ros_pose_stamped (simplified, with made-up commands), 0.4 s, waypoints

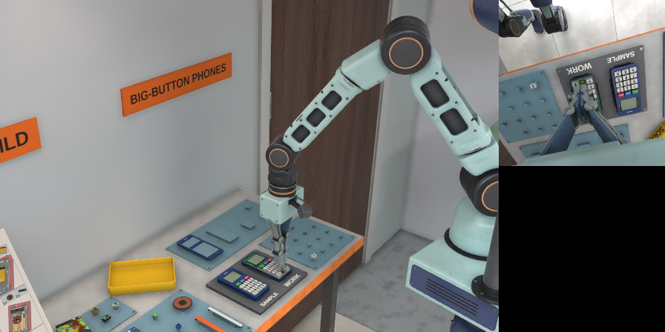R 384 266 55, 0 0 -100, -17 99 0, 0. Base. Camera -467 1121 898, 67 -59 -44, -66 -75 0
pose: {position: {x: 0.3842, y: 0.2656, z: 0.0546}, orientation: {x: 0.085, y: -0.996, z: -0.001, w: 0.000}}
gripper: {position: 0.0000}
base: {forward: 0.0000, left: 0.0000, turn_left: 0.000}

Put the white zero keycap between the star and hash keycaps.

pose: {position: {x: 0.3740, y: 0.1781, z: 0.0598}, orientation: {x: 0.086, y: -0.996, z: -0.001, w: 0.001}}
gripper: {position: 0.0220}
base: {forward: 0.0001, left: 0.0001, turn_left: 0.000}
